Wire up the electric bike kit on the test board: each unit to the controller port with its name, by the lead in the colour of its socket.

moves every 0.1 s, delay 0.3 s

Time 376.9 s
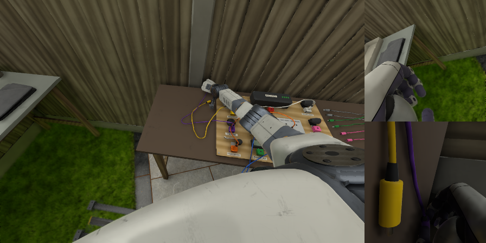C555 R552668438539564566414500551001t518536606i518559608m506543570r490540562l479539557e571603322 L361585267500600500537500407010t517471607i518435608m506457574r490460566l479460559e380585180 E478555

R500483500t502519487i505479485m500500497r500501497l500500498
Rt501515490i504482489m500500497l500501498
Rt500512492i503486491m500500497r500501497l500501498
Rm500501498r500501498
R500500500
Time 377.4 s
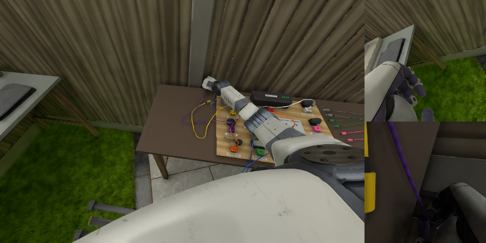C555 R552662437540564565414501551001t519536606i518559608m506544565r490540558l479539553e575604319 L361585267500600500537500407010t517471607i518435608m506457574r490460566l479460559e379585179 E478555

R501497500t500512493m500501500r499502500l500501500
R503487499496502503500
R506473498492503506500
R508457496490504510500
R511448492489505513500
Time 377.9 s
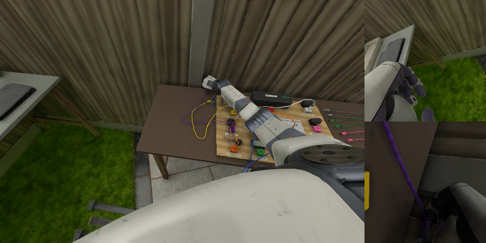C555 R552661437540565565414501551001t518535606i519559608m506545562r490542556l478541551e575604319 L361585267500600500537500407010t517471607i518435608m506457574r490460566l479460559e379585179 E478555

R515447487488506514500t501515491i503484490l500501500
R520452481487507515500t502518488i504481487
R527462474487507515500t502521486i505479485
R534472468487507515500t502523484i505477483
R539483464487506515500t503526481i506475480
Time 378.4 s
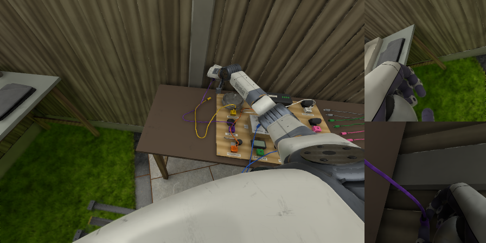C555 R556642433532580551418496557002t518535606i519559608m506545563r490543556l478542551e587598319 L361585267500600500537500407010t517471607i518435608m506457574r490460566l479460559e379585179 E478555

R541489461487506515500t503527479i507474478
R542493459487506514500t503528478i506473477
R542495459488507514500i507472477
R542496459488507514500
R543497458487506514500
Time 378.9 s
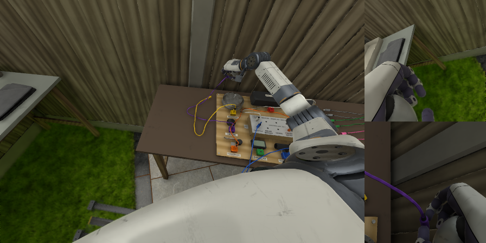C555 R572629417514594530427489568001t518535606i518559608m506545563r490543556l478542551e606592309 L361585267500600500537500407010t517471607i518435608m506457574r490460566l479460559e379585179 E478555

R543499458487506514500
R543500458488506514500
R542503459488506514500
R542504459488506513500
R542506458488506513500
